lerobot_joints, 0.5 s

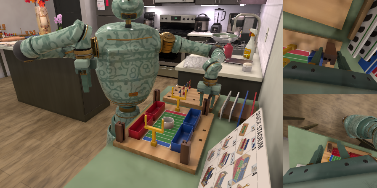R joints 109 59 -79 115 -126 132 115, 432 -272 272, 0 0 -100, -96 26 0, 46. L joints 70 69 -69 118 112 -106 34, 424 330 82, 1 -1 -100, 73 69 0, 45. Torso joints 284. Base. Camera 1188 -301 566, -86 29 -41, 33 95 0
{"right_j1.pos": 109.3, "right_j2.pos": 58.9, "right_j3.pos": -79.0, "right_j4.pos": 115.3, "right_j5.pos": -125.5, "right_j6.pos": 132.2, "right_j7.pos": 115.4, "right_grip.pos": 42, "left_j1.pos": 70.4, "left_j2.pos": 69.0, "left_j3.pos": -69.4, "left_j4.pos": 117.7, "left_j5.pos": 111.8, "left_j6.pos": -106.5, "left_j7.pos": 34.2, "left_grip.pos": 41, "t1.pos": 283.7, "forward.pos": 0.0, "left.pos": 0.0, "turn_left.pos": 0.0}

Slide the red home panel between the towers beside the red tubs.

{"right_j1.pos": 109.3, "right_j2.pos": 58.8, "right_j3.pos": -79.1, "right_j4.pos": 115.3, "right_j5.pos": -125.5, "right_j6.pos": 132.2, "right_j7.pos": 115.5, "right_grip.pos": 42, "left_j1.pos": 78.4, "left_j2.pos": 71.3, "left_j3.pos": -67.6, "left_j4.pos": 116.8, "left_j5.pos": 123.5, "left_j6.pos": -115.9, "left_j7.pos": 36.1, "left_grip.pos": 23, "t1.pos": 283.8, "forward.pos": 0.0, "left.pos": 0.0, "turn_left.pos": 0.0}
